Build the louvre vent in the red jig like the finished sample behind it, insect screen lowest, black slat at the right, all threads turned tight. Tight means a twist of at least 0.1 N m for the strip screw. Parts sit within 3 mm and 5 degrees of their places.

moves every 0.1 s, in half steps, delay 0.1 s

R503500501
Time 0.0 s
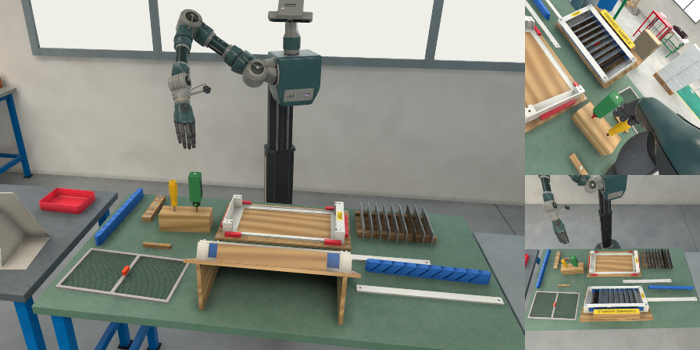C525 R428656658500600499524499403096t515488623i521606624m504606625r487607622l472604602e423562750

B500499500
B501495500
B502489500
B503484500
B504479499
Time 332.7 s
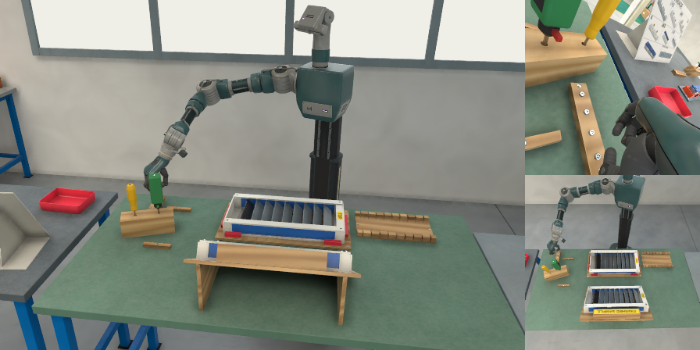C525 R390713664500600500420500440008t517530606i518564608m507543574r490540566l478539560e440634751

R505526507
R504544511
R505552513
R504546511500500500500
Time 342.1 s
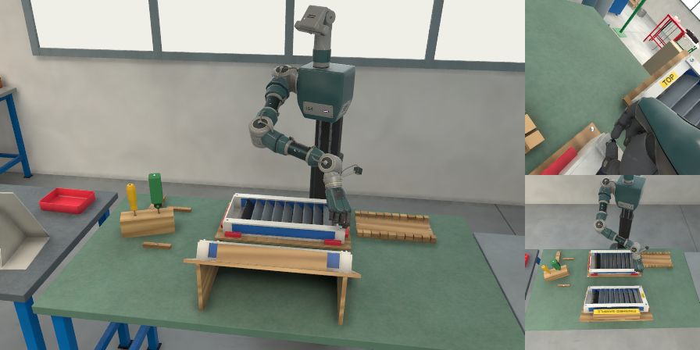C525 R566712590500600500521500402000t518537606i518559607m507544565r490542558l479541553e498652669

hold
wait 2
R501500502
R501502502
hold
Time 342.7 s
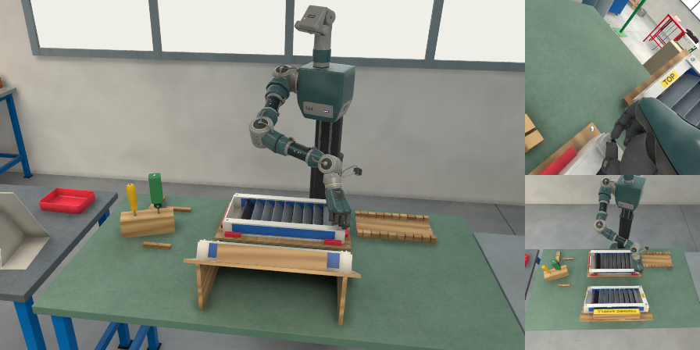C525 R566712590500600500521500402000t518537606i518559607m507544565r490542558l479541553e499652669

hold
hold
R501502502
R501504502
hold
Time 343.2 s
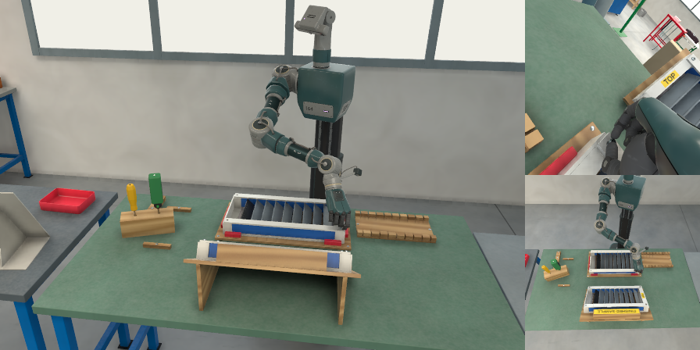C525 R566713590500600500521500402000t518537606i518559607m507544565r490542558l479541553e499653669

hold
hold
R503502501
R503504501
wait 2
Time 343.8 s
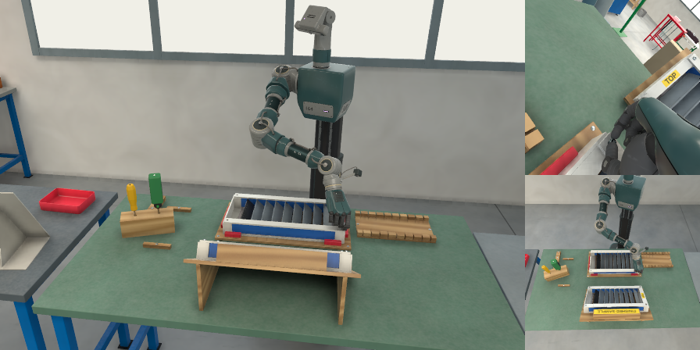C525 R566714590500600500521500402000t517537606i518559607m507544565r490542558l479541553e499653669

Rt500502499i500498499
Rt500501500i500501500
Rt500499500i500502500
Rt500498500i500503500
R501502502t500497500i499503500
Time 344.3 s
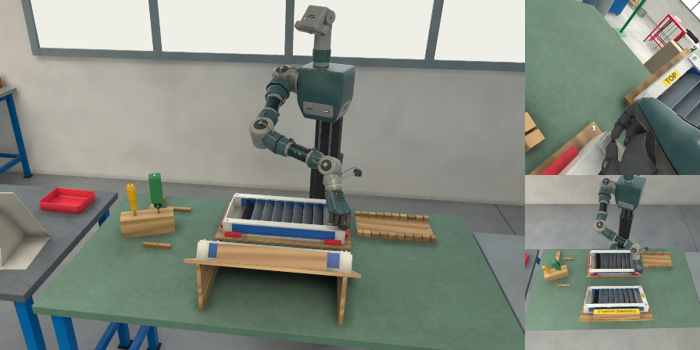C525 R566714590500600500521500402001t518536606i518560607m507544565r490542558l479541553e499653669

R501502502t500496501i499503500
Rt500496501
Rm500499504r500500502l500499502
Rt500498500i500501501m500500506r500500504
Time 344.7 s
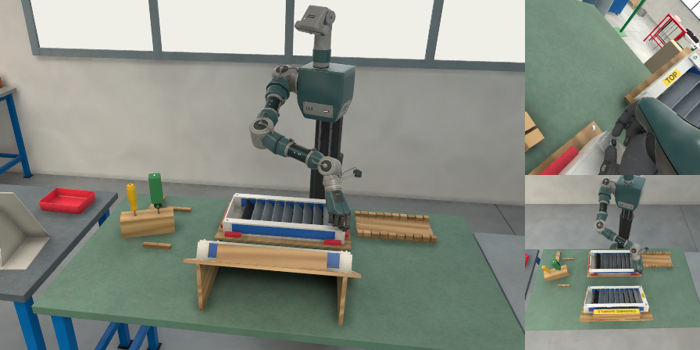C525 R566714590500600500521500402006t517532606i518563607m507544565r490542558l479541553e499653669

Rm499500506l500499505
Rt500499500m499500505r500500503
Rt500499500m500500504l500499504
Rm500500502r500500502l500500502
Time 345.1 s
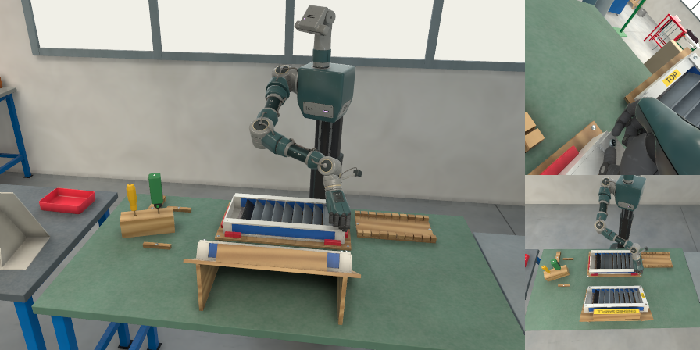C525 R566714590500600500521500402008t517531606i518564608m506544573r490542563l478539559e499653669

Rm500500501
Rm500500501r500500502
R501482502r500499501
R501454502r500499501e490474491
R484438508500504500500r500499501e471466496
